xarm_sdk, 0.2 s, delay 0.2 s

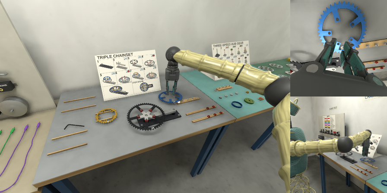R 828 -123 926, -10 -5 -99, -7 -100 6, 24. Base. Camera 137 5 1383, 81 5 -59, 6 -100 0
arm.set_servo_cartesian([828.1, -123.0, 926.4, 176.8, 5.8, -4.1])
arm.set_gripper_position(181)
base.move(0.0, 0.0, 0.0)

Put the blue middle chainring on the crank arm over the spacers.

arm.set_servo_cartesian([828.2, -123.9, 896.7, 176.8, 5.8, -3.6])
arm.set_gripper_position(159)
